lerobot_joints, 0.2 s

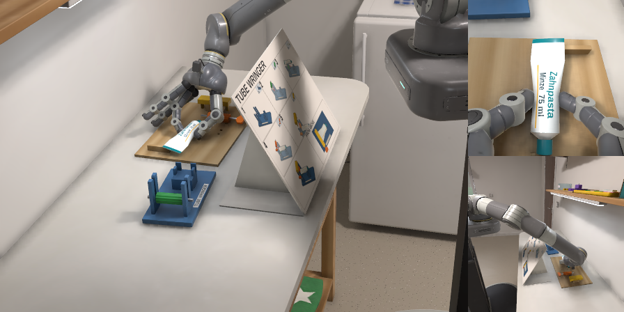R joints 74 88 45 59 -29 71 -48, 580 -370 33, 36 59 -72, 88 -46 7, 26, tips 0 -25 175, 30 112 167, 0 24 177, -30 113 166. Torso joints 880. Base. Camera 524 1407 911, -3 -88 -48, -100 6 -5
{"j1.pos": 73.8, "j2.pos": 88.4, "j3.pos": 45.2, "j4.pos": 59.1, "j5.pos": -28.8, "j6.pos": 71.2, "j7.pos": -48.5, "grip.pos": 17, "thumb_x.pos": 0.0, "thumb_y.pos": -25.2, "thumb_z.pos": 175.4, "index_x.pos": 30.3, "index_y.pos": 112.4, "index_z.pos": 167.2, "middle_x.pos": 0.0, "middle_y.pos": 23.7, "middle_z.pos": 177.5, "ring_x.pos": -30.3, "ring_y.pos": 113.3, "ring_z.pos": 166.1, "t1.pos": 880.3, "forward.pos": 0.0, "left.pos": 0.0, "turn_left.pos": 0.0}

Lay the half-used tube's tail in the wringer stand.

{"j1.pos": 74.4, "j2.pos": 86.8, "j3.pos": 45.4, "j4.pos": 61.0, "j5.pos": -28.4, "j6.pos": 70.8, "j7.pos": -47.7, "grip.pos": 7, "thumb_x.pos": 0.0, "thumb_y.pos": -2.6, "thumb_z.pos": 165.9, "index_x.pos": 30.3, "index_y.pos": 108.8, "index_z.pos": 169.4, "middle_x.pos": 0.0, "middle_y.pos": -10.8, "middle_z.pos": 161.7, "ring_x.pos": -30.3, "ring_y.pos": 105.3, "ring_z.pos": 171.1, "t1.pos": 880.3, "forward.pos": 0.0, "left.pos": 0.0, "turn_left.pos": 0.0}
